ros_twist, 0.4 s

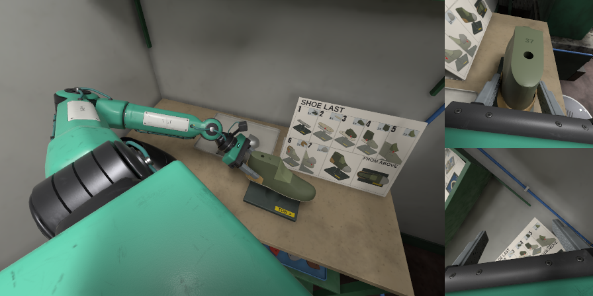R 607 -242 381, 91 40 7, 34 -67 -66, 110. L 450 250 156, 34 -77 -54, -91 -40 0, 62. Base. Head 47 49. Camera 106 58 692, 44 48 -76, 73 -68 0

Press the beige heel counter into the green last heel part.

right_twist: {linear: {x: 0.000, y: 0.000, z: 0.000}, angular: {x: 0.00, y: 0.00, z: 0.00}}
right_gripper: {position: 0.110}
left_twist: {linear: {x: -0.001, y: 0.000, z: -0.016}, angular: {x: 0.00, y: 0.00, z: 0.00}}
left_gripper: {position: 0.052}
cmd_vel: {linear: {x: 0.000, y: 0.000}, angular: {z: 0.000}}
head: {pan: 0.00, tilt: 0.00}
